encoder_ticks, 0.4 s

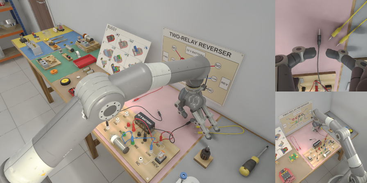R joints 17 50 10 57 -38 87 65, 751 -168 899, -1 -8 -100, -13 -99 8, 20, tips 0 -23 158, 30 125 157, 0 20 160, -30 125 157. Torso joints 650. Base. Camera 212 -388 1553, 52 54 -66, 70 -72 -3
2238,2620,2160,2700,1616,3035,2791,20,0,-23,158,30,125,157,0,20,160,-30,125,157,650,0,0,2048

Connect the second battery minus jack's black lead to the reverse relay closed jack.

2228,2640,2148,2733,1625,2973,2842,20,0,-22,158,30,125,157,0,21,160,-30,125,157,650,0,0,2048
